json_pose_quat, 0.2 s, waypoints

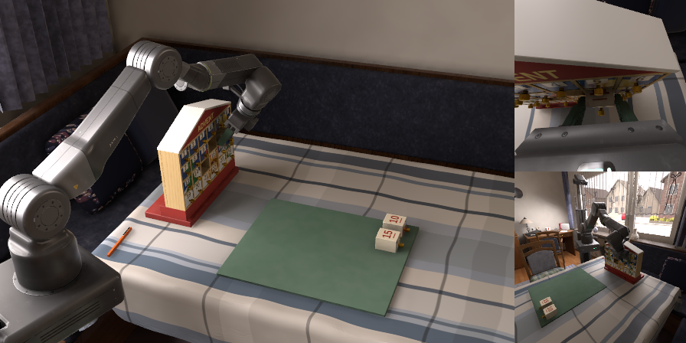R 737 112 173, -20 54 -81, 94 35 0, 53. Base. Camera -463 -1225 1134, 60 61 -52, 69 -72 -5
{"arm": {"position": [0.737, 0.112, 0.173], "rotation": [0.251, -0.542, -0.783, -0.174], "gripper": 0.053}, "base": [0.000, 0.000, 0.000]}

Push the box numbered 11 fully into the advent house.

{"arm": {"position": [0.743, 0.096, 0.172], "rotation": [0.250, -0.543, -0.782, -0.174]}}
